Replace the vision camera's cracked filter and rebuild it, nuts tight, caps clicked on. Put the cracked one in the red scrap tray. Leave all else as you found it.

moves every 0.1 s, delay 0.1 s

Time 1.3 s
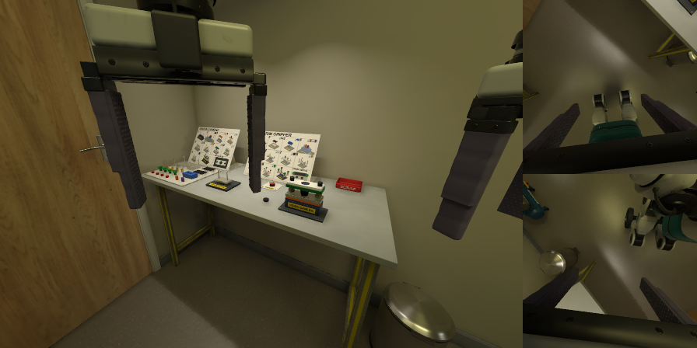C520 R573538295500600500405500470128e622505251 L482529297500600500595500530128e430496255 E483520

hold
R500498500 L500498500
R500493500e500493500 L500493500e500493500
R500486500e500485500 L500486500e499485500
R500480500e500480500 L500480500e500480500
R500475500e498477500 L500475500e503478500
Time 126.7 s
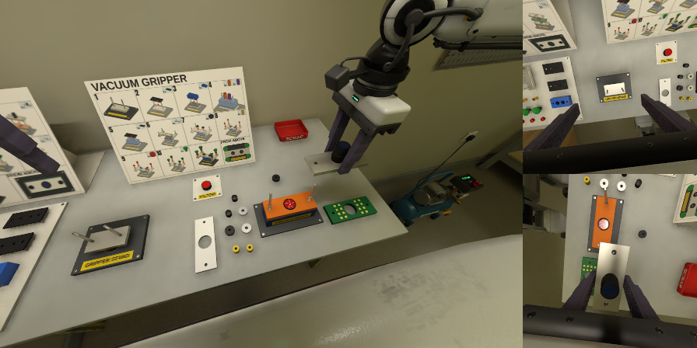C551 R549580320499600500476500597056e616509284 L401555286500600500597500525128e372513222 E486551

R525545514e511528498
R512552507e505524503
R504553503e501522506
R500541500e500516505
R499526500
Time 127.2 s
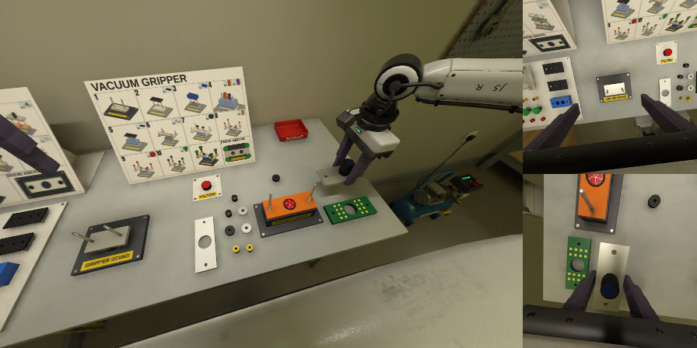C551 R561604326500600500476500597056e621523284 L401555286500600500597500525128e372513222 E486551

R499512500
hold
hold
hold
R499506500
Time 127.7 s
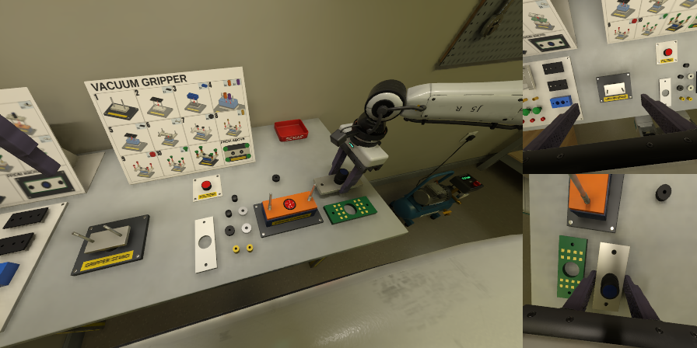C551 R561612326500600500476500597056e621526285 L401555286500600500597500525128e372513222 E486551

R499512500
R500513499
R500510500500500500514
R500506500
hold
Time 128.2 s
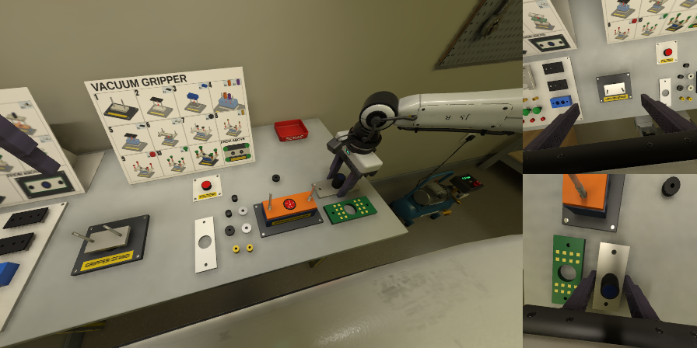C551 R561618326500600500476500597056e620527286 L401555286500600500597500525128e371513222 E486551

hold
hold
hold
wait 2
R500491500
R500481500
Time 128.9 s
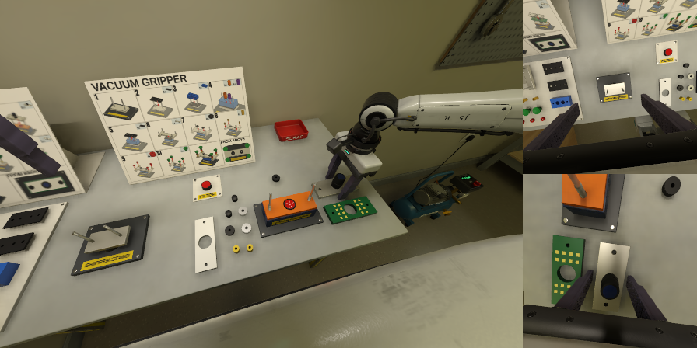C551 R561617326500600500476500597070e620527286 L401555286500600500597500525128e372513222 E486551

R500467500
R500455500
R498448499e502486494
R494448497500500500496e498482497
R485452492
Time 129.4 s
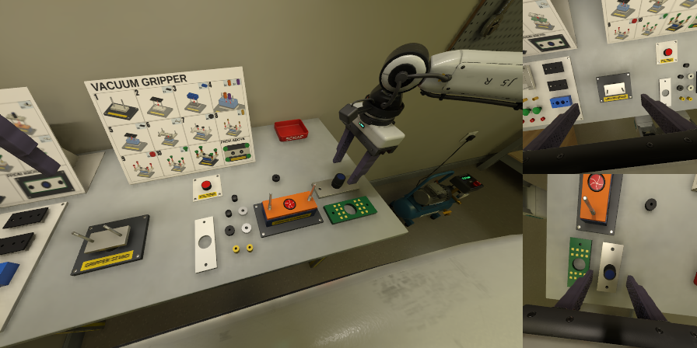C551 R560595326500600501476499597070e622523283 L401555286500600500597500525128e372513222 E486551

R475459486
R465473479
R458485475
R454493474e472478518
R454498473e468478518
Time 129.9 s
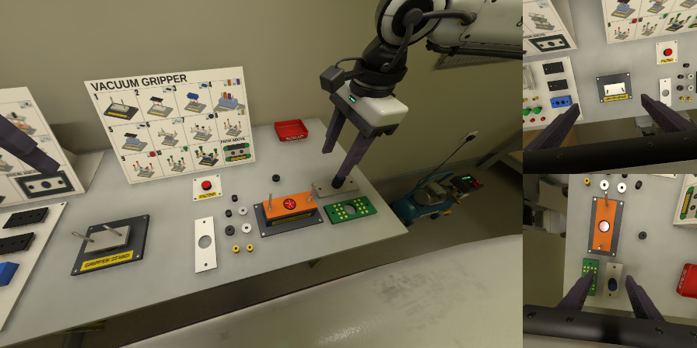C551 R545579317500600501476499597066e614512288 L401555286500600500597500525128e372513222 E486551

R455500474e466482518
R458503476499500501500e466486517
R468510482e473493514
R480518489e483501511
R491530496e491509510
